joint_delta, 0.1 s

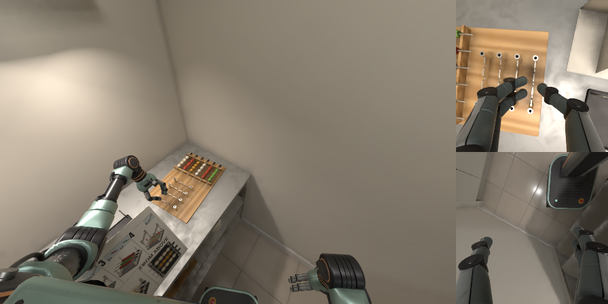R joints -34 6 136 -1 -103 -90, 224 -277 985, -3 -12 -99, -7 99 -12, 126, tips 0 -75 146, 12 74 147, -12 74 147. L joints 20 32 67 51 -95 -30, 491 407 973, -2 -36 -93, -95 30 -9, 15, tips 0 17 146, 12 -16 147, -12 -15 147. Torso joints 915. Base. Head 7 44. Camera 134 12 1680, 71 9 -70, 13 -99 0

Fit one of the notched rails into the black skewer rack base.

R500502499501500501500 L518493414481544437501t500500500i500501500m500500500 B500500500
